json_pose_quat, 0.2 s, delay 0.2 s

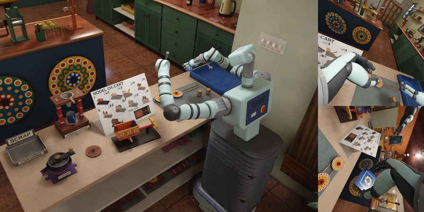R 516 49 1116, 63 -12 -77, 30 95 9, 56, tips 12 4 104, 18 73 105, 4 74 105. L 492 284 1209, 15 -91 -40, -88 -30 37, 21, tips 12 -23 104, 18 -57 106, 3 -56 105. Base. Camera -696 1356 2088, 61 -52 -60, -63 -78 4
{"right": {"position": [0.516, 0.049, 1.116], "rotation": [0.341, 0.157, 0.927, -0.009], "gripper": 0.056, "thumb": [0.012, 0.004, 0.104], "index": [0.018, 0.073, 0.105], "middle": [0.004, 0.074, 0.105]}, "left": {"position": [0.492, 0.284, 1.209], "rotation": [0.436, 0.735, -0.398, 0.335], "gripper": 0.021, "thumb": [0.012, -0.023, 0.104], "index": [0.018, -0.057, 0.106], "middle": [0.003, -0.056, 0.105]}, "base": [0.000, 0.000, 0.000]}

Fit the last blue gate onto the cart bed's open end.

{"right": {"position": [0.506, 0.103, 1.132], "rotation": [0.419, 0.025, 0.908, -0.002], "gripper": 0.042, "thumb": [0.013, 0.009, 0.104], "index": [0.017, 0.070, 0.105], "middle": [0.004, 0.073, 0.105]}, "left": {"position": [0.493, 0.283, 1.209], "gripper": 0.022, "thumb": [0.013, -0.023, 0.104], "middle": [0.004, -0.057, 0.105]}}
